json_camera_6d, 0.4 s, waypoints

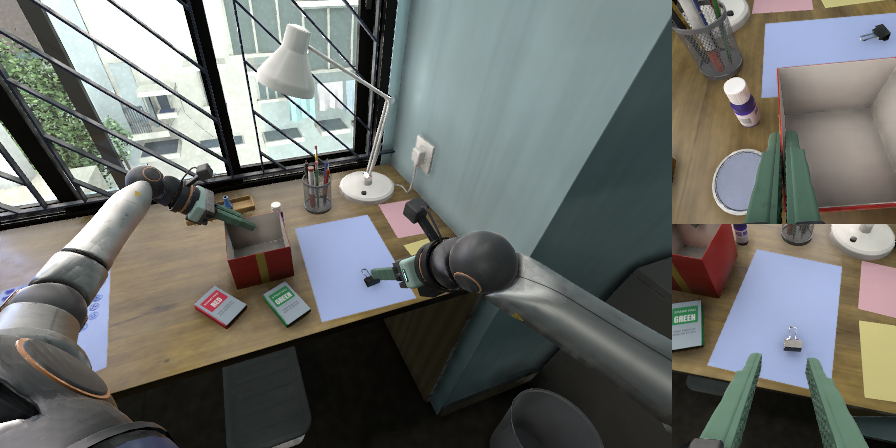R 96 80 555, -28 17 95, 91 -27 31, 43. L -206 1 742, 71 35 61, 31 62 -72, 3. Camera 557, 0 -76 -65
{"right": {"position": [0.096, 0.080, 0.555], "rotation": [-0.311, -0.947, 0.079, 0.910, -0.272, 0.314], "gripper": 0.043}, "left": {"position": [-0.206, 0.001, 0.742], "rotation": [0.633, -0.701, -0.329, 0.311, 0.620, -0.720], "gripper": 0.003}}

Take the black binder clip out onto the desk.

{"right": {"position": [0.096, 0.076, 0.548], "rotation": [-0.311, -0.948, 0.072, 0.907, -0.273, 0.319], "gripper": 0.043}, "left": {"position": [-0.206, 0.000, 0.742], "rotation": [0.633, -0.701, -0.328, 0.312, 0.619, -0.721], "gripper": 0.005}}
